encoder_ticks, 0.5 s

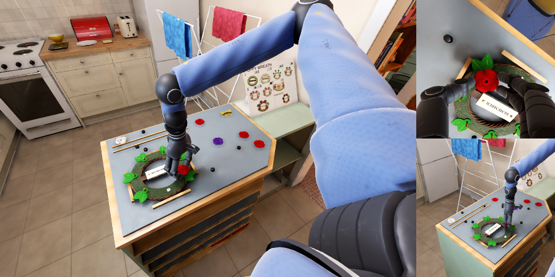R joints 108 40 -117 127 -70 2 55, 596 -177 82, 0 1 -100, -49 87 0, 45, tips 0 -34 176, 15 34 178, -15 34 178. Torso joints 661. Base. Camera 129 -46 682, 65 -35 -68, -48 -88 0
3273,2500,721,3494,1254,2066,2677,45,0,-34,176,15,34,178,-15,34,178,661,0,0,2048

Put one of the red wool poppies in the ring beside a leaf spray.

3264,2503,718,3496,1256,2055,2676,31,0,-23,174,15,25,176,-15,26,176,661,0,0,2048
